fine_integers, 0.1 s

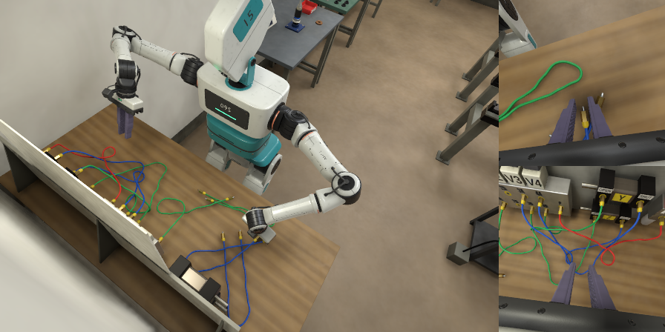R 401 -300 241, 35 0 -93, 0 -100 0, 26. L 341 335 17, -27 5 -96, 18 98 0, 25. Base. Camera 767 444 1095, -51 -26 -82, -56 83 9
40122,-29950,24090,30883,-18,5660,2562,34070,33549,1676,-2579,-28557,-378,2458,0,0,0

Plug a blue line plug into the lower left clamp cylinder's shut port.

40105,-29960,24027,30893,-23,5651,2562,35550,33206,1640,-2572,-28577,-378,2459,15,-4,5
